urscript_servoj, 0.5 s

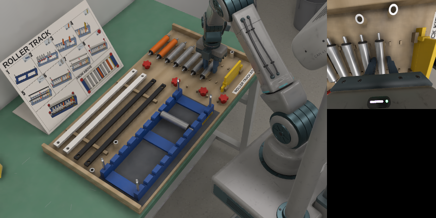R joints 5 45 -20 102 25 37 39, 544 -181 847, 0 0 -100, -98 -19 0, 31. Torso joints 538. Base. Camera -303 790 2088, 50 -42 -76, -68 -73 -4
servoj([0.0941, 0.7901, -0.3561, 1.7860, 0.4307, 0.6448, 0.6770])
rq_move(184)
set_torso([0.538])
set_base([0.000, 0.000, 0.0000])

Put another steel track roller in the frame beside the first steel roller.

rq_move(255)
set_base([0.000, 0.000, 0.0003])
